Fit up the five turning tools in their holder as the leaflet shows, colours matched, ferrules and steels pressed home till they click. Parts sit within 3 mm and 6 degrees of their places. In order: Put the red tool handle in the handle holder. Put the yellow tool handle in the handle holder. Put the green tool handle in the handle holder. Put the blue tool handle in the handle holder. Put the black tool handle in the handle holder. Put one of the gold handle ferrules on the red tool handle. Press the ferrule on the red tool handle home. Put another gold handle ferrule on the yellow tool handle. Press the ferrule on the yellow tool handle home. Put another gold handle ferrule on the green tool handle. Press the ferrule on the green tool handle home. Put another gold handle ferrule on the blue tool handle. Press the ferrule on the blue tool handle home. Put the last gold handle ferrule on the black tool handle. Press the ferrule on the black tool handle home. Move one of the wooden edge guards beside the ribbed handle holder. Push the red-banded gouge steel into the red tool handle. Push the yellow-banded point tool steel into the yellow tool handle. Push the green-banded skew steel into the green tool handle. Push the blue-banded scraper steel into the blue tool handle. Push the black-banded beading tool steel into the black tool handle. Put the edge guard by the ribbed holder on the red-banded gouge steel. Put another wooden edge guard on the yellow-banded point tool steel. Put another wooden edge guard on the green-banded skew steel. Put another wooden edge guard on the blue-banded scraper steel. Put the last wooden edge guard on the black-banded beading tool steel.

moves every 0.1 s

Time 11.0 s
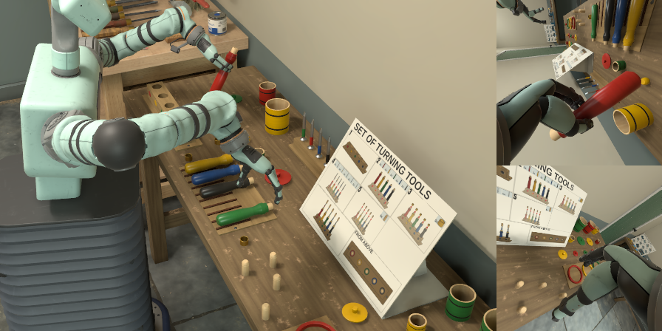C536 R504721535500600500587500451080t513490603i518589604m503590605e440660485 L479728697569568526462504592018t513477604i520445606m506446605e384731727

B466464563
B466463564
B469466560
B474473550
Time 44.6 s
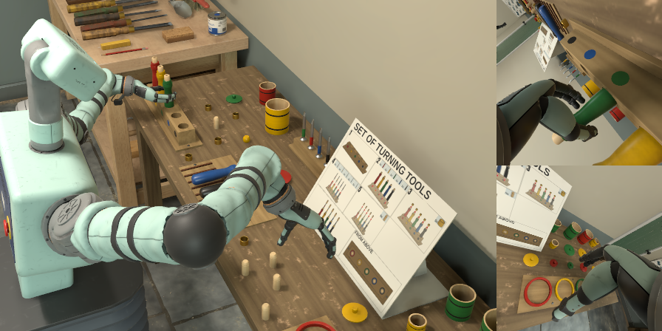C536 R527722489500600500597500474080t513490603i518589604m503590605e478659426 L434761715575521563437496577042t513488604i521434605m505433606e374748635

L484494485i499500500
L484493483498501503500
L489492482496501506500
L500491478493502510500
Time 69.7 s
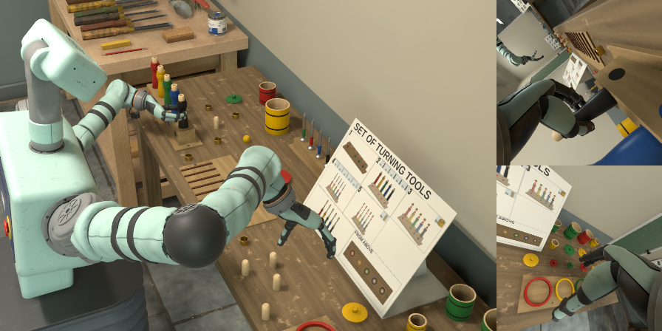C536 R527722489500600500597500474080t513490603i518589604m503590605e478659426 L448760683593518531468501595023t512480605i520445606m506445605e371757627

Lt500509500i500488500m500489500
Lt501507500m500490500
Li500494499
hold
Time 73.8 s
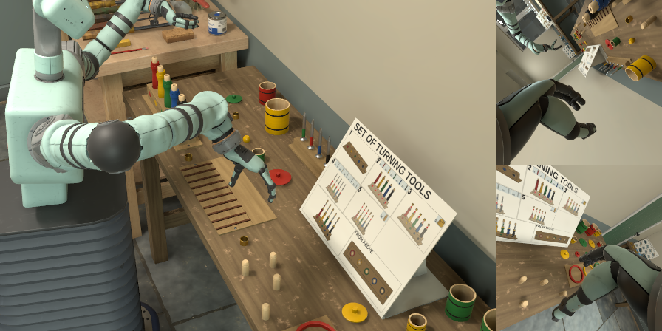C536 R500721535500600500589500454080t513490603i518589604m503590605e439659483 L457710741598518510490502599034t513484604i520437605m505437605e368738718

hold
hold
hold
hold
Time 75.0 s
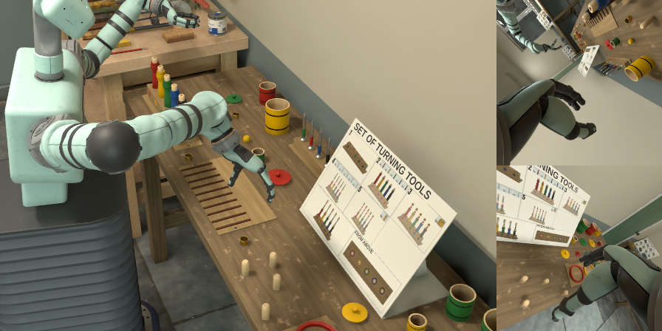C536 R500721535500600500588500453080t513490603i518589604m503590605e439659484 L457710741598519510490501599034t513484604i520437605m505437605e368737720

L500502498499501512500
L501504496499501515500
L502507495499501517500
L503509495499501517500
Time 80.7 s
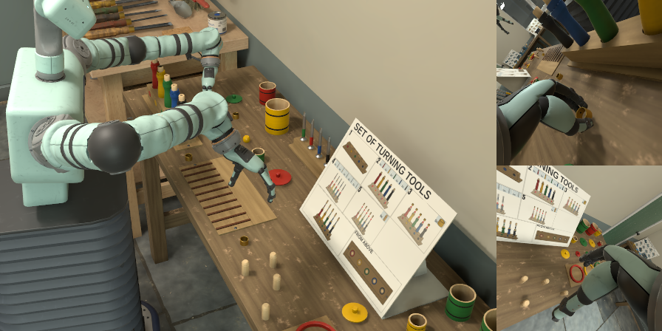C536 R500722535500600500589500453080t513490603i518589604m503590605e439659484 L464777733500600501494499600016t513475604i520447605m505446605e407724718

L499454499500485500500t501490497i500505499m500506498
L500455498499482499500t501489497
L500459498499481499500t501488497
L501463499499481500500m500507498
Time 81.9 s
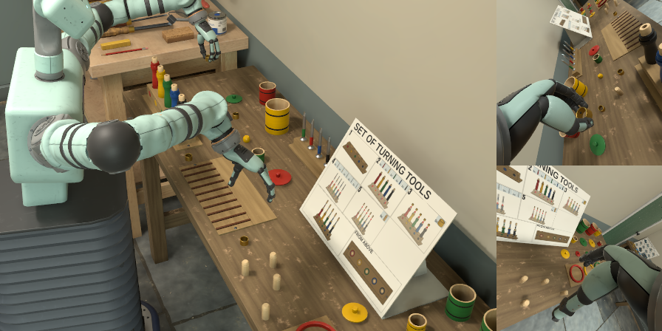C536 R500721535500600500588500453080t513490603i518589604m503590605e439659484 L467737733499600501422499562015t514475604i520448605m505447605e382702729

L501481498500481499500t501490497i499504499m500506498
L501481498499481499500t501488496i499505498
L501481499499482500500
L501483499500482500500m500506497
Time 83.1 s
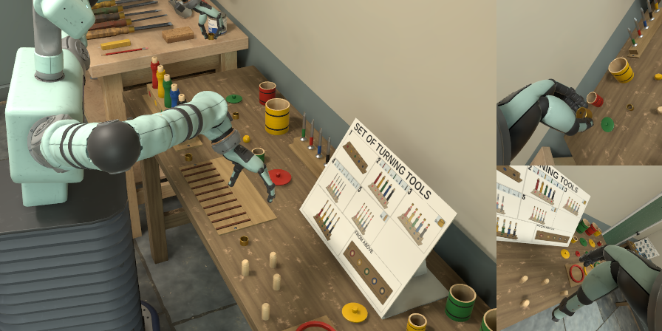C536 R500722535500600500588500453080t513490603i518589604m503590605e439659484 L470718732500600500402500482015t514475604i520448605m505447605e373682727

L501489499501482499500
L501489498500482500500
L501489498500482500500
L501490499500481500500
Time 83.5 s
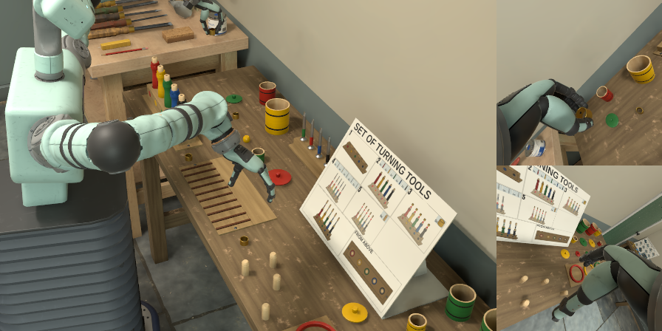C536 R500722535500600500588500453080t513490603i518589604m503590605e439659484 L470714732500600500409500459015t514475604i520448605m505447605e376682727

L501491499500481500500
L500492498500482500500
L500492498500482500500
L500493499501482500500
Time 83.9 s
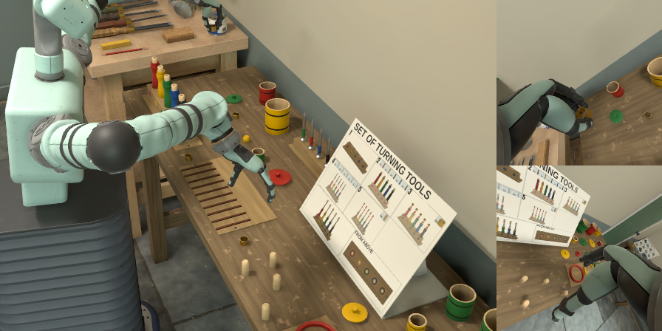C536 R500722535500600500588500453080t513490603i518589604m503590605e439659484 L471711732500600500427500432015t514475604i520448605m505447605e381684727

L500495499501483500500
L500496499500487500500
L500497499500491500500
L499498499500495500500
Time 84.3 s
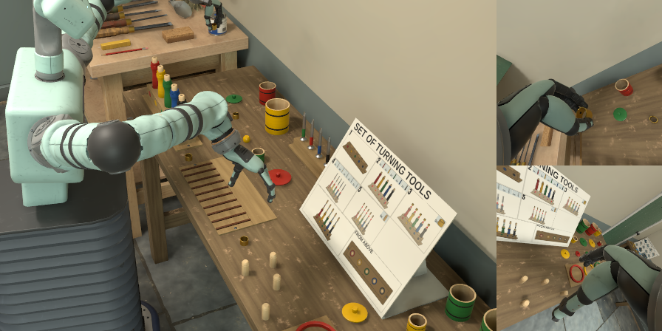C536 R500722535500600500588500453080t513490603i518589604m503590605e439659484 L472710731500600500440500420015t514475604i520448605m505447605e386685727

hold
hold
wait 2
L498499500
hold
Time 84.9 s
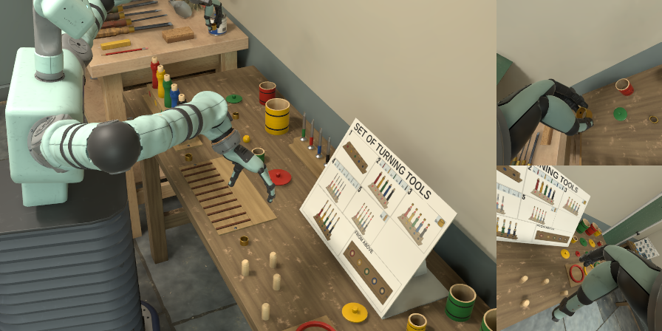C536 R500722535500600500588500453080t513490603i518589604m503590605e439659484 L471710732500600500441500420015t514475604i520448605m505447605e386685727

L499499500
hold
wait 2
B497501505
B488503519
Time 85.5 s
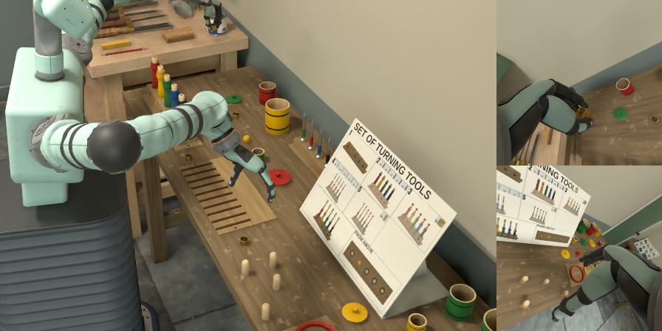C536 R500722536500600500589500454080t513490603i518589604m503590605e439659485 L471710732500600500441500419015t514475604i520448605m505447605e385685727

B477504536
B468506548
B465507553
L493498502 B468506550
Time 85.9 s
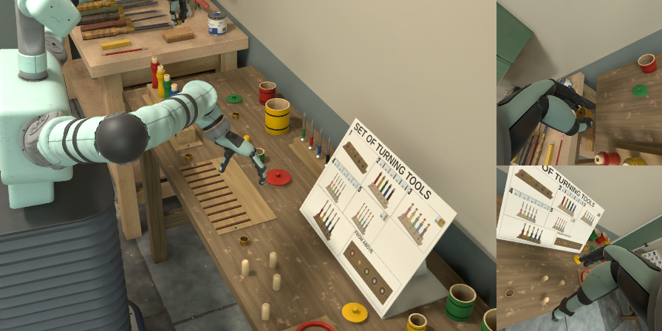C536 R493721553500600500594500466080t513490603i518589604m503590605e440659494 L437710744500600500452500412015t514475604i520448605m505447605e352684727

B476504538
B487502520
hold
hold
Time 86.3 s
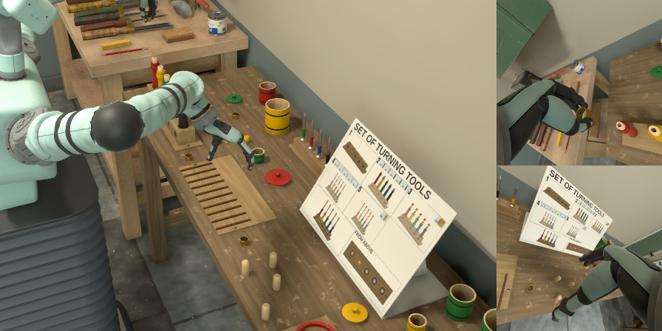C536 R489721562500600500596500473080t513490603i518589604m503590605e441659500 L419710748500600500459500409015t514475604i520448605m505447605e338686726

hold
hold
hold
hold
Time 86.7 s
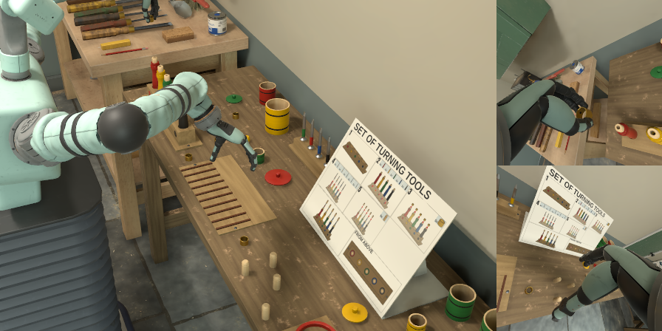C536 R489721562500600500596500473080t513490603i518589604m503590605e441659499 L419710748500600500459500409015t514475604i520448605m505447605e337685725

hold
hold
hold
L500508499
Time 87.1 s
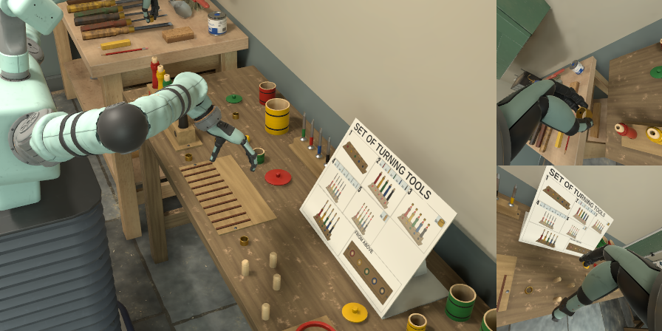C536 R490722562500600500596500473080t513490603i518589604m503590605e441659500 L420710748500600500459500409015t514475604i520448605m505447605e337685726

L500518499
L500529500
L501537500
L502539500
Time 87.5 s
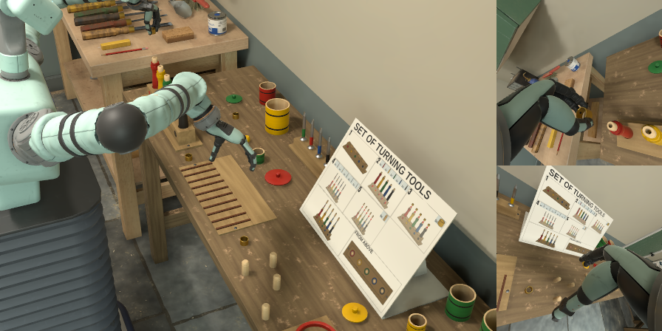C536 R489721562500600500596500473080t513490603i518589604m503590605e441659500 L421723748500600500459500409015t514475604i520448605m505447605e336689726

L501536500
L500529499
L499519499
L498509499
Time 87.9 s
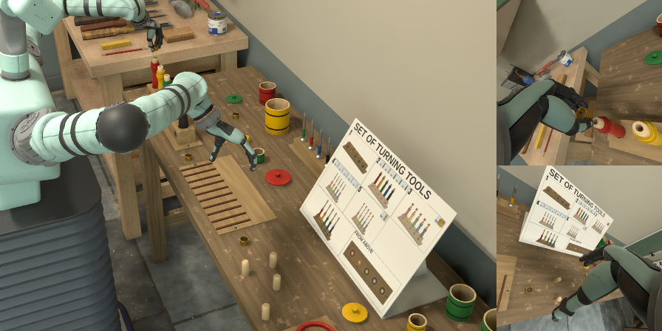C536 R489722562500600500596500473080t513490603i518589604m503590605e441659500 L421737748500600500459500409015t514475604i520448605m505447605e336694726

hold
hold
hold
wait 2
L499500499
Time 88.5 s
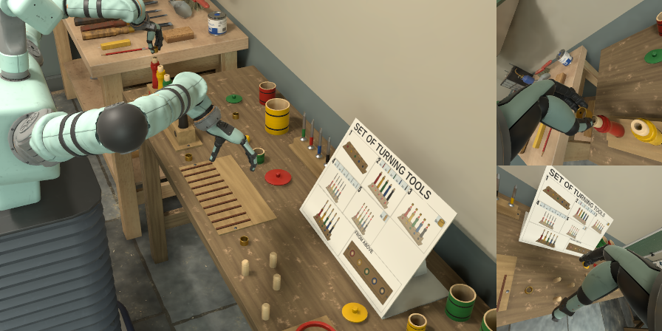C536 R489722562500600500596500473080t513490603i518589604m503590605e441659500 L421738748500600500459500409015t514475604i520448605m505447605e336694726

L499503499
L498504499
L498504499
L499504499
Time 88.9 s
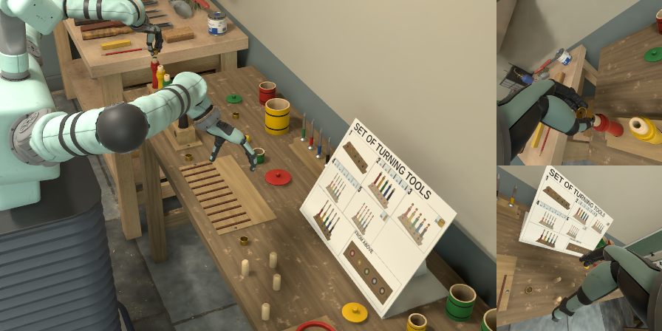C536 R489722562500600500596500473080t513490603i518589604m503590605e441659500 L421740748500600500459500409015t514475604i520448605m505447605e336694726

L499503499
L498503499
L498504499
L499503499
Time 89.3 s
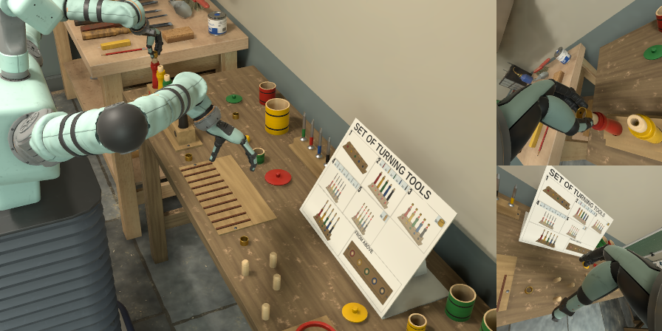C536 R489722562500600500596500473080t513490603i518589604m503590605e441659500 L421742748500600500459500409015t514475604i520448605m505447605e335695726

L500502499
L499502499
L499503499
L499503499
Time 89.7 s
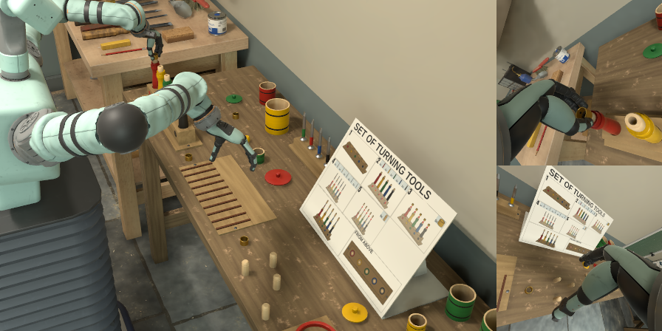C536 R489722562500600500596500473080t513490603i518589604m503590605e441659500 L421744748500600500459500409015t514475604i520448605m505447605e336696726

L499503499
L499504499
L499503500
L499501500
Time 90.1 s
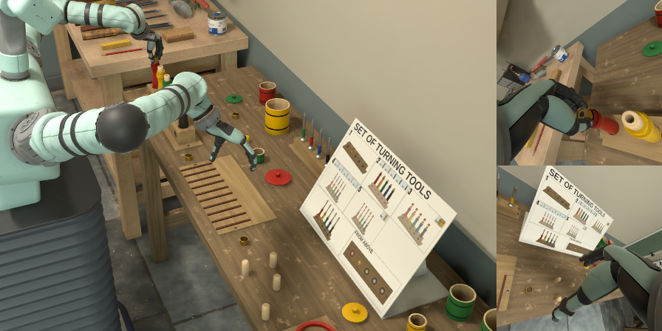C536 R489722562500600500596500473080t513490603i518589604m503590605e441659500 L421746748500600500459500409015t514475604i520448605m505447605e336697726

hold
hold
hold
Lt500494498i499503499m500503499
Lt500499500i500501500m500501500
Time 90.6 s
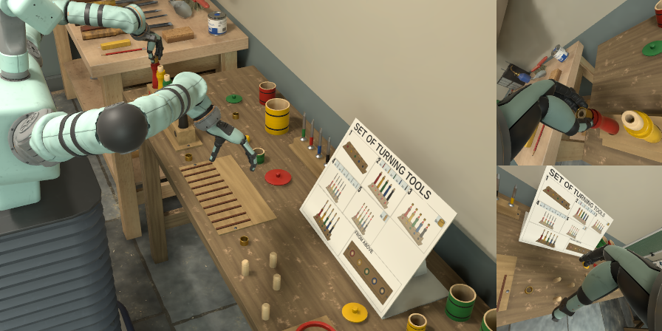C536 R489722562500600500596500473080t513490603i518589604m503590605e441659500 L421747748500600500459500409016t513476604i520448605m505446605e336697726

Lt500501500i500499500m500499500
Lt500501500i500498500m500498500
Lt500502500i500497500m500497500
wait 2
Li500499500
L499497499i500499500
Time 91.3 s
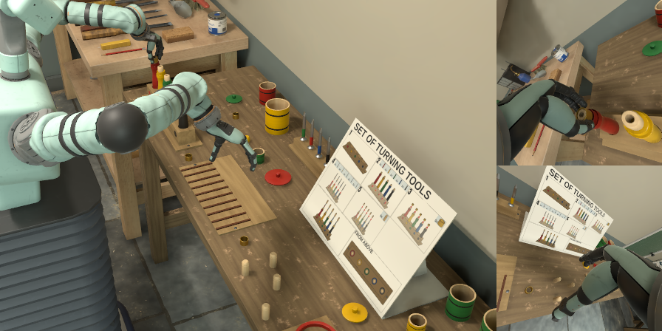C536 R489722562500600500596500473080t513490603i518589604m503590605e441659500 L421747748500600500459500409022t513479605i520444605m505443605e336697726

L499494499i500499500
L499491499i500499500
L499490499i500499500m500499500
L498491499t499495500i500504500m500505500
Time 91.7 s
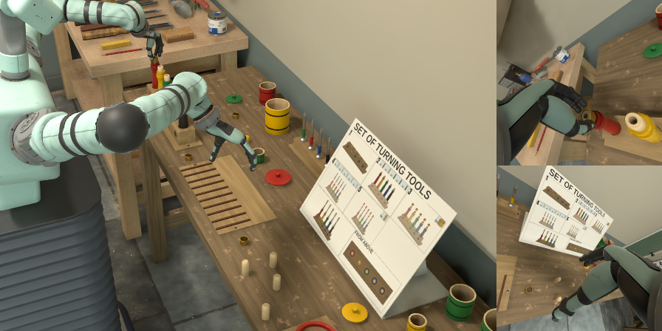C536 R489722562500600500596500473080t513490603i518589604m503590605e441659500 L420744748500600500459500409023t513479605i520443605m505443605e335696726

hold
L499497500
Lt500496499i499501500m500502499
L500500499t501488497i499505499m500505498
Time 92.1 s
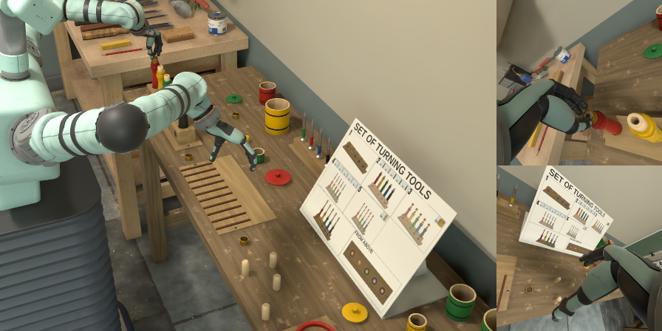C536 R489722562500600500596500473080t513490603i518589604m503590605e441659500 L420743748500600500459500409013t513473604i520447605m505448605e335695726

L499502499t500498500i499500500m500501500
L499504499t501494498i500503499m500503499
L499506499t501492497i500503499m500505498
L499509500t501494498i500502499m500504498
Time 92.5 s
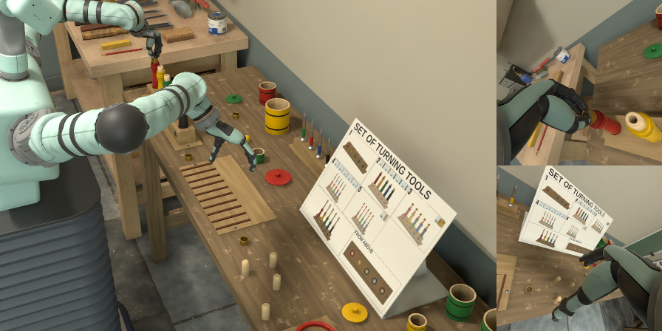C536 R489721561500600500596500473080t513490603i518589604m503590605e441659500 L420743748500600501459501409008t513470603i520450604m505448605e335696726

L499511500t501495499i500501500
L499512500t501494498
L500513501t501492498i499502500m500506498
L500514501i499503499
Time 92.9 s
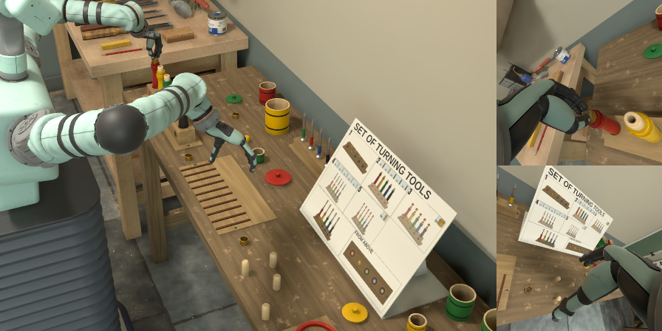C536 R489722561500600500596500473080t513490603i518589604m503590605e441659500 L420744748501600501459501409008t513469603i520449604m505447605e336696726

Lt501492498
hold
L499514502
hold
L499511502
L499505502498501501500
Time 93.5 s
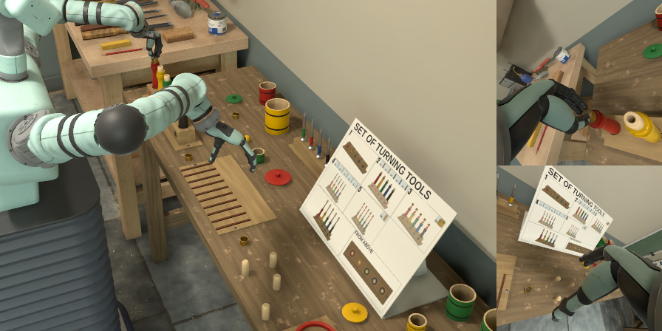C536 R489722561500600500596500473080t513490603i518589604m503590605e441659500 L420744748500600501459501409008t512469603i519449604m505447605e336696726

L499501502
L499499501t501499499i500500501m500503499
L501494499t500507501i501493501m500496500
L506487496t500515501i501487501m500489500
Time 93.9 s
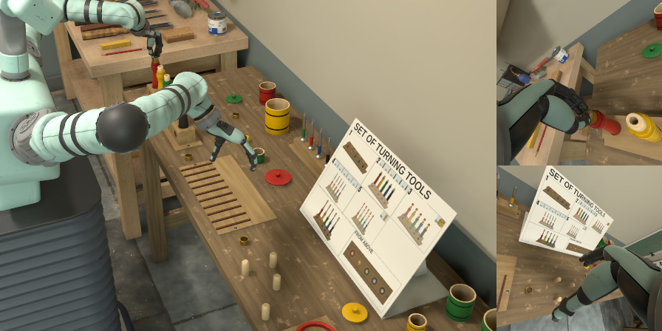C536 R490722562500600500596500473080t513490603i518589604m503590605e441659500 L421743748499600499458499409009t513470603i519449605m505448605e336696726

L518486490t500516501i501487500m500488500
L532492484t500510500i500492500m500492500
L542499481t500504500
L546503480500500500500
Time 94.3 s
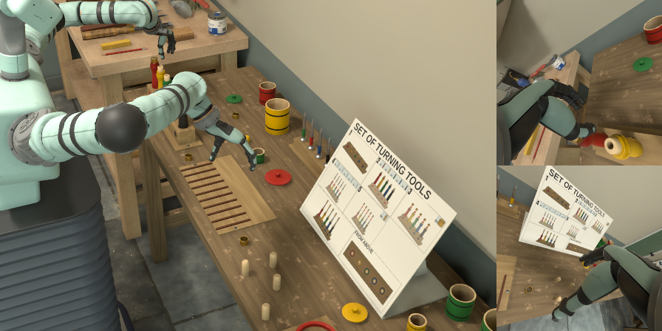C536 R489721562500600500596500473080t513490603i518589604m503590605e441659500 L434740743499600499458499409035t513484604i520437605m505437605e349702727

L546506480
L545509480
L544511480
L543513480
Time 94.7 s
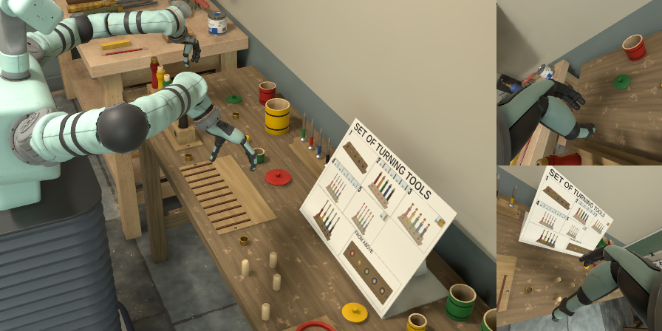C536 R489721562500600500596500473080t513490603i518589604m503590605e441659499 L455744734499600498458498409035t513484604i520437605m505437605e370709721

L542516480
L542519481
L540523482
L538527484
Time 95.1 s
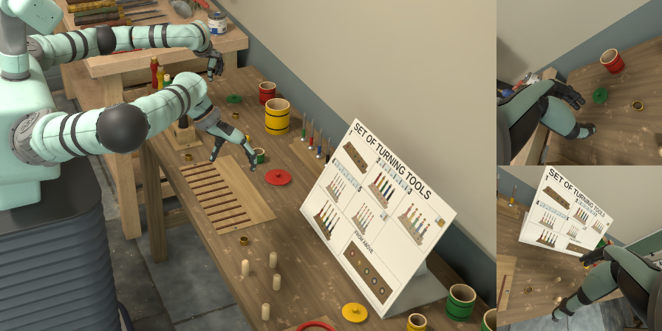C536 R489722562500600500596500473080t513490603i518589604m503590605e441659499 L474753726498600498458498409035t513484604i520437605m505437605e389713710

L533531486
L525536488
L517535492
L507528497
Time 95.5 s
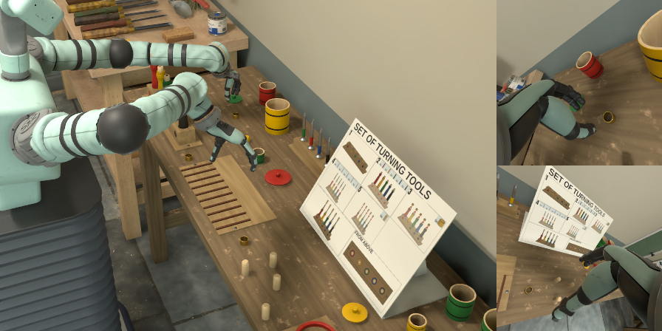C536 R490722562500600500596500473080t513490603i518589604m503590605e440659499 L486768720498600499458498409035t513484604i520437605m505437605e401718696

L501518500
L498508501
hold
hold
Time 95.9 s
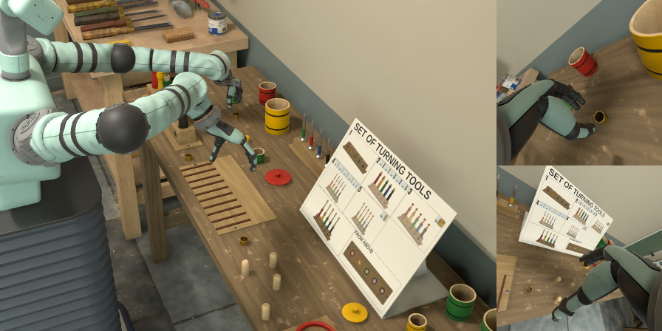C536 R489722562500600500596500473080t513490603i518589604m503590605e440659499 L487773720499600499458499409035t513484604i520437605m505437605e402720694

hold
hold
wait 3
L500505500
L501513500501500499500
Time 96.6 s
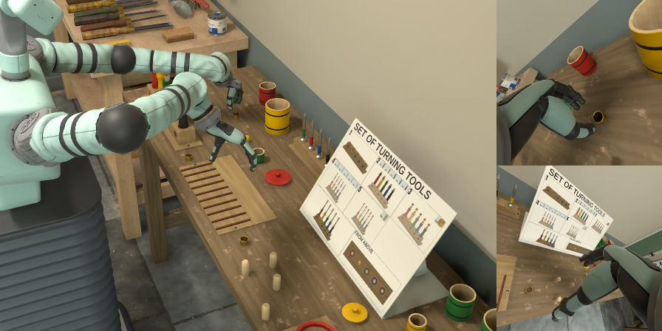C536 R489722562500600500596500473080t513490603i518589604m503590605e440659499 L487775720500600499458499409035t513484604i520437605m505437605e403720694

L502517499
L502518499
L500515500
L498511500
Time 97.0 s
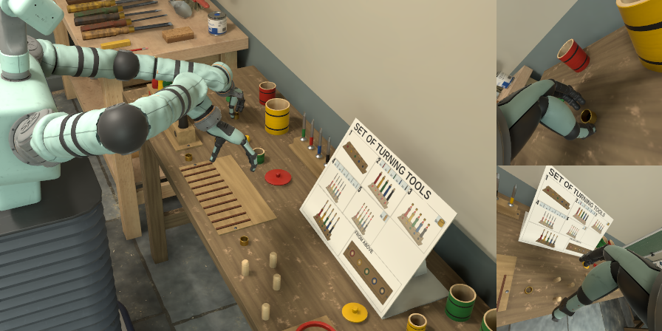C536 R490722562500600500596500473080t513490603i518589604m503590605e440659499 L488783720500600500458500409035t513484604i520437605m505437605e405722688

hold
L497500500
hold
Lt500495500i500504500m500504500
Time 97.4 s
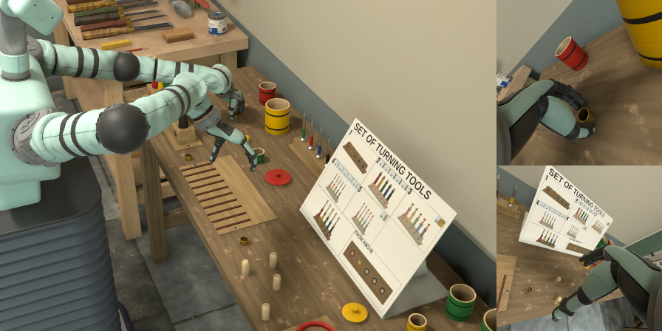C536 R489722562500600500596500473080t513490603i518589604m503590605e440659499 L488784720500600500458500409035t513484604i520437605m505437605e406723687

hold
Lt500495500i500504500m500504500
Lt500496500i500504500m500504500
Lt500496500i500504500m500504500
Li500504500m500504500
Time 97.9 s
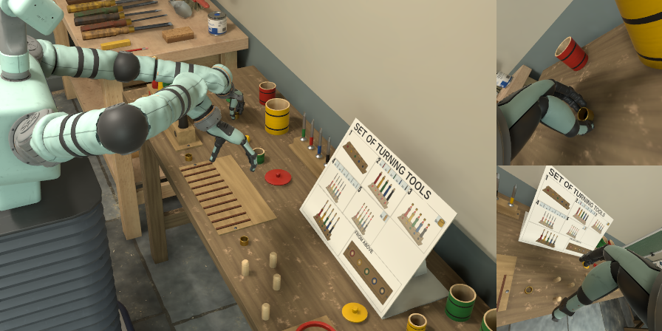C536 R489722562500600500596500473080t513490603i518589604m503590605e440659499 L488784720500600500458500409023t513478604i520443605m505442605e406723687

Lt500496500i500504500m500504500
Li500504500m500504500
Lt500499500i500504500m500504500
Li500501500m501500500
Lt500494498i499502499m500501499
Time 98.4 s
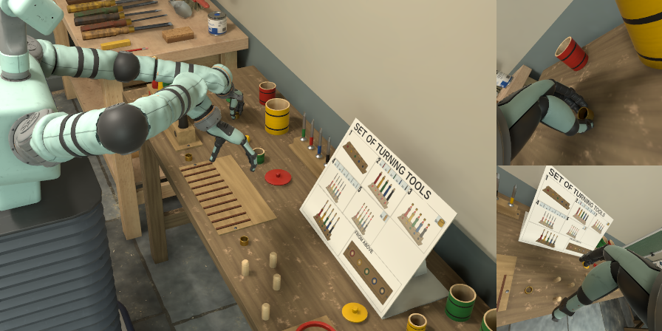C536 R489722562500600500596500473080t513490603i518589604m503590605e440659499 L488784720500600500458500409018t513477605i520446605m505447605e406723687

Lt501489497i499503499m500503499
Lt501487496i499505498m499505498
Lt501489497
Li499506498m500505498
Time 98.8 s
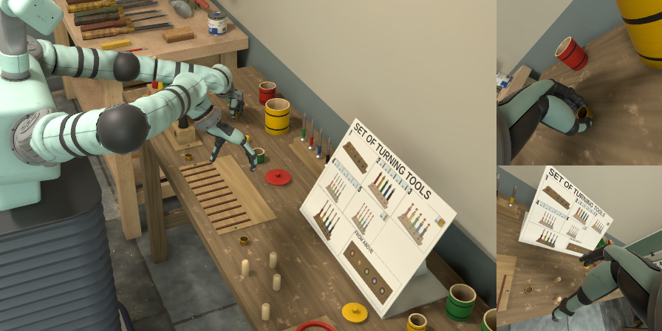C536 R489722562500600500596500473080t513490603i518589604m503590605e440659499 L488784720500600500458500409016t513474604i520446605m505446605e406723687

hold
hold
hold
hold
L497497499
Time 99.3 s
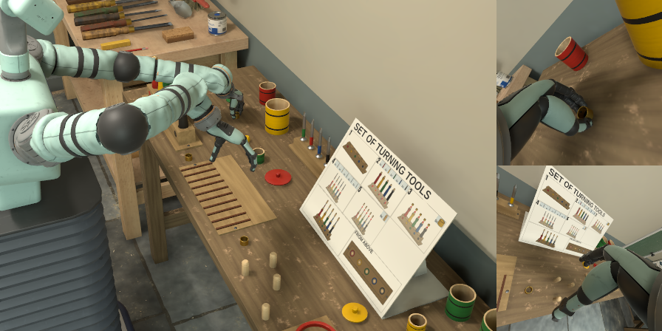C536 R489722562500600500596500473080t513490603i518589604m503590605e440659499 L488784720500600500458500409016t513475604i520446605m505447605e406723687

hold
hold
hold
L496486500500501500500
